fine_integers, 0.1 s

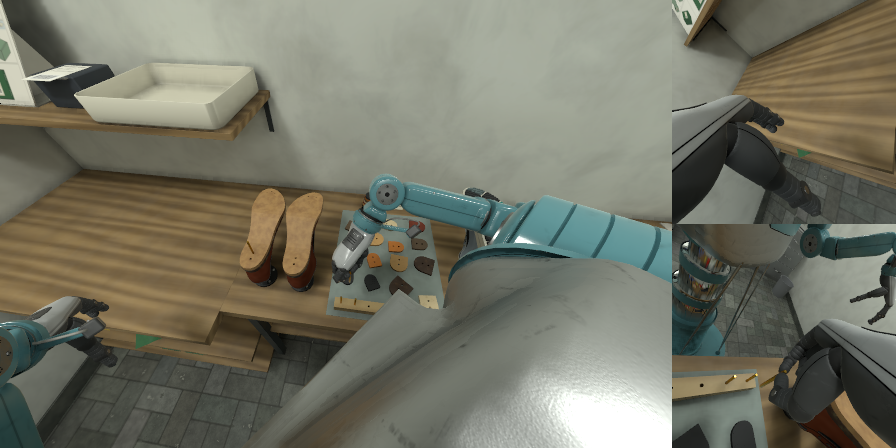R 282 -250 136, 0 2 -100, 2 100 2, 0, tips 18 37 106, 19 53 108, 7 44 66. L 482 184 187, 0 0 -100, -100 0 0, 96, tips 15 12 123, 21 -106 124, 4 -106 125. Base. Head -42 49. Camera 109 -52 628, 48 -44 -76, -67 -74 0
28201,-24976,13620,-351,-31372,-296,0,1755,3670,10605,1890,5285,10820,653,4351,6645,48220,18357,18660,-22213,22208,7,9600,1513,1197,12310,2122,-10566,12424,411,-10619,12530,0,0,0,-7393,8593

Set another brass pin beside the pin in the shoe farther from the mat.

32256,-23485,17021,-3226,-31272,-597,0,1779,3897,10528,1909,5127,10632,645,4348,6625,48225,18352,18662,-22214,22214,-1,9600,1513,1197,12310,2122,-10566,12424,411,-10619,12530,3,0,0,-7367,8588
